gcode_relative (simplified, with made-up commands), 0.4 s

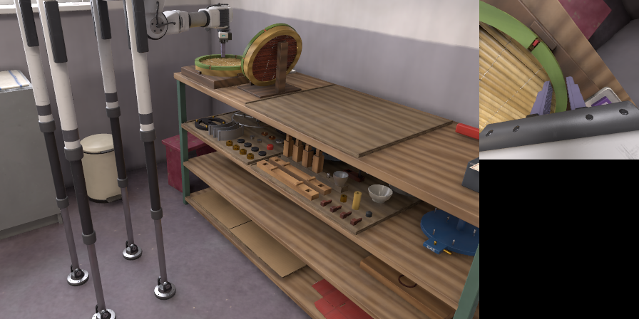R 828 333 909, 0 1 -100, 56 83 1, 27. Base. Camera -493 -1452 1365, 57 70 -44, 78 -62 2

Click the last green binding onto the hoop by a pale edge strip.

G91 G1 X0.0 Y-0.1 Z5.9 A0.0 B0.0 C0.0 S31.5
